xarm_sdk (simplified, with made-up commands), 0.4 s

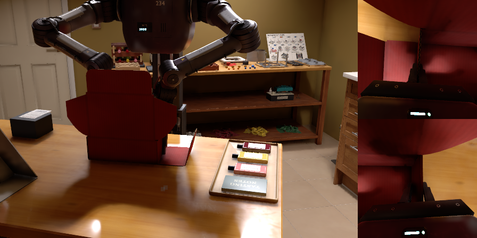R 481 -116 956, 42 -9 -90, 11 -98 14, 27. L 470 119 930, 34 1 -94, 2 -100 -1, 3. Base. Camera 1645 437 1445, -93 -20 -31, -21 98 0
right.set_servo_cartesian([481.4, -116.3, 956.0, 171.0, -24.1, 9.9])
right.set_gripper_position(209)
left.set_servo_cartesian([470.4, 119.3, 930.0, -179.6, -20.0, 0.8])
left.set_gripper_position(20)
base.move(0.0, 0.0, 0.0)

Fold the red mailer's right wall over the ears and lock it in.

right.set_servo_cartesian([483.5, -131.2, 947.3, 162.6, -25.1, 13.7])
right.set_gripper_position(202)
left.set_servo_cartesian([470.3, 122.2, 918.1, -178.7, -20.0, 0.0])
left.set_gripper_position(0)
